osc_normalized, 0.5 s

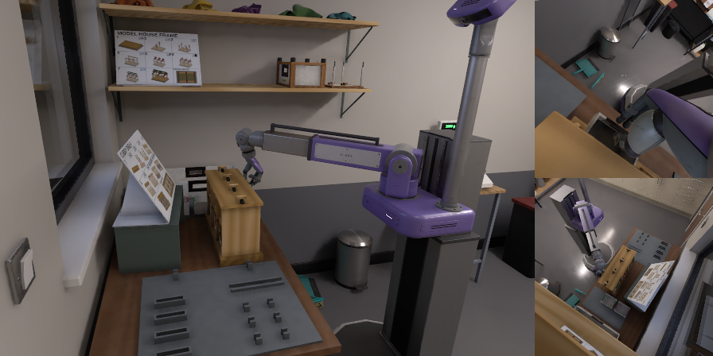R 547 -437 205, 38 -1 -92, -92 -3 -38, 14, tips 15 33 122, 23 62 123, 6 62 123, -9 32 78, -18 32 70. Base. Camera 913 1125 757, -27 -91 -31, -96 27 3

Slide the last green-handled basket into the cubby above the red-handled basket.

[0.017, 0.005, 0.047, 0.053, -0.445, 0.066, 0.71, 0.000, 0.000, 0.000, 0.000, 0.000, 0.000, 0.000, 0.000, 0.000, 0.000, 0.000, 0.000, -0.001, 0.001, 0.008, 0.000, 0.000, 0.000]
